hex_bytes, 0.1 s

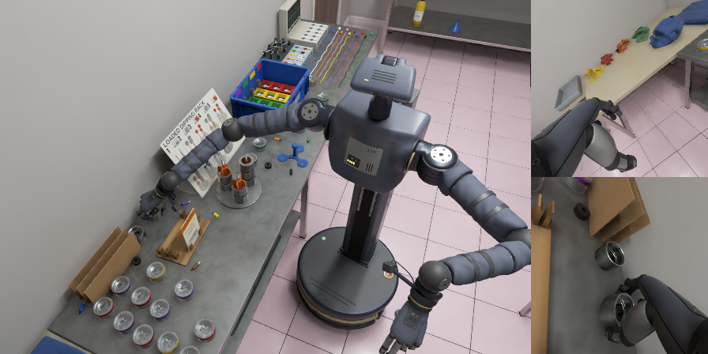R -515 1282 985, -13 96 27, -90 0 -43, 56, tips 15 11 124, 24 81 125, 6 83 125, -10 40 61, -21 39 55. L 292 1056 381, -8 100 5, 50 -1 86, 75, tips 15 -2 125, 24 -92 125, 7 -92 125, -10 -40 66, -21 -39 60. Base. Camera 1305, -3 74 67, 100 4 0

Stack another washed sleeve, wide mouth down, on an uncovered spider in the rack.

7F68037E180080080092080080080080080080080080080080080080080080080080F7FC7F68008008002F980081D8008007D78008017E8801800800800800800800800800800
